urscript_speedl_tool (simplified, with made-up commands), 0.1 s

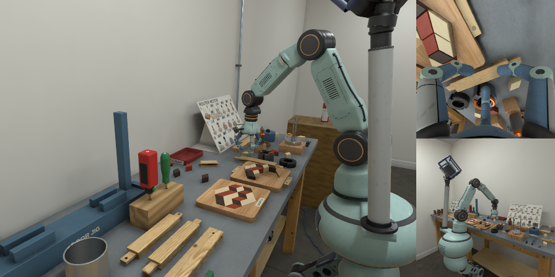R 202 414 1190, -1 100 0, -9 0 100, 45, tips 0 -31 133, 26 15 133, -26 15 133. Base. Camera 487, 1 29 96, 100 -2 0

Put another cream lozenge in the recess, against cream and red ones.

speedl(in_tool([-0.028, 0.224, 0.048, -0.01, -0.05, -0.09]), a=5)
rq_move(175)
set_thumb([0.000, 0.000, 0.000])
set_index([0.000, 0.000, 0.000])
set_middle([0.000, 0.000, 0.000])
set_base([0.000, 0.000, 0.00])
